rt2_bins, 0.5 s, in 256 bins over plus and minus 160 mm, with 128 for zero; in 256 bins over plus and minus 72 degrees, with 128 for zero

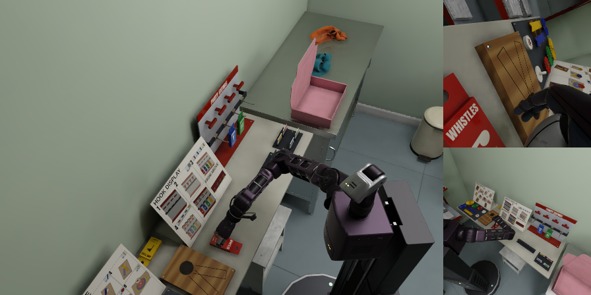R 509 -165 66, 38 -18 -91, 44 90 1, 72, tips 13 -3 105, 20 81 106, 5 82 105, -8 34 55, -18 33 50. Base. Camera 445 608 1527, 2 -66 -75, -100 4 -6

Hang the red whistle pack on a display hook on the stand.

0 129 128 113 127 128 128 27 128 128 128 128 128 128 128 128 128 128 128 128 128 128 128 128 128 128
